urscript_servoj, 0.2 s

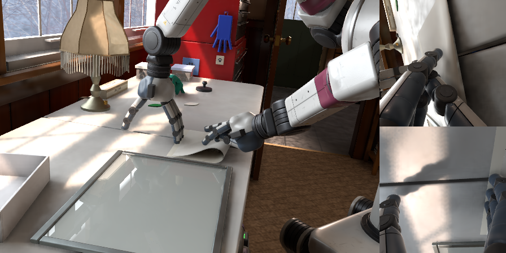R joints 146 -1 -35 106 -123 34 -26, 552 -440 760, 3 -3 -100, -71 71 -5, 126, tips 0 -75 145, 23 74 147, 0 73 147, -23 74 147. L joints 112 -14 57 98 4 30 -81, 428 -316 752, 16 -83 -54, -10 53 -84, 0, tips 0 -27 139, 23 -9 155, 0 -41 157, -23 -9 155. Torso joints 92. Camera 987 383 1080, -53 -79 -31, -84 53 9
servoj([2.5531, -0.0160, -0.6066, 1.8541, -2.1492, 0.5903, -0.4500]) # right
rq_move(0) # right
set_thumb([0.000, -0.075, 0.145]) # right
set_index([0.023, 0.074, 0.147]) # right
set_middle([0.000, 0.073, 0.147]) # right
set_ring([-0.023, 0.074, 0.147]) # right
servoj([1.9579, -0.2501, 0.9970, 1.7167, 0.0744, 0.5157, -1.4117]) # left
rq_move(255) # left
set_thumb([0.000, -0.027, 0.139]) # left
set_index([0.023, -0.009, 0.155]) # left
set_middle([0.000, -0.041, 0.157]) # left
set_ring([-0.023, -0.009, 0.155]) # left
set_torso([0.092])

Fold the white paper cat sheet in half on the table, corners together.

servoj([2.5864, -0.0367, -0.6174, 1.8836, -2.1506, 0.5939, -0.4525]) # right
set_index([0.023, 0.072, 0.147]) # right
set_ring([-0.023, 0.073, 0.147]) # right
servoj([1.9592, -0.2502, 0.9974, 1.7188, 0.0749, 0.5177, -1.4118]) # left
set_thumb([0.000, -0.038, 0.131]) # left
set_index([0.023, -0.010, 0.155]) # left
set_middle([0.000, -0.018, 0.157]) # left
set_ring([-0.023, -0.010, 0.155]) # left
